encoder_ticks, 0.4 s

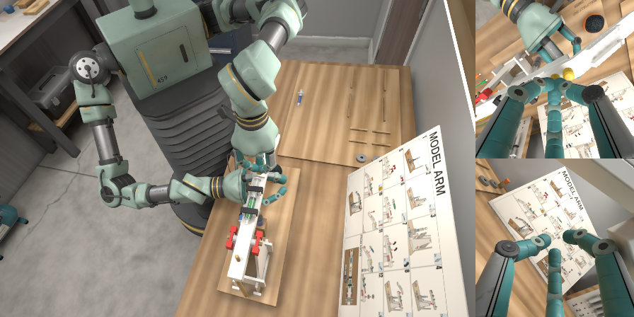R joints 39 21 -49 100 -125 17 -139, 588 71 152, 55 83 6, 71 -50 50, 17, tips 0 -14 147, 19 9 149, -12 7 147. L joints 115 6 -105 61 -99 112 150, 575 21 268, 1 0 -100, -69 72 -1, 0, tips 0 6 147, 6 -4 148, -6 -4 147. Torso joints 360. Base. Camera 896 -141 799, -56 20 -81, 50 85 -13
2489,2292,1485,3182,623,2242,468,17,0,-14,147,19,9,149,-12,7,147,3358,2114,853,2738,918,3320,3750,0,0,6,147,6,-4,148,-6,-4,147,360,0,0,2048

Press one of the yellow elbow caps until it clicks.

2488,2293,1487,3182,617,2250,470,16,0,-14,147,17,9,148,-12,7,146,3364,2161,864,2824,915,3305,3796,0,0,-3,143,-5,3,141,4,2,141,360,0,0,2048
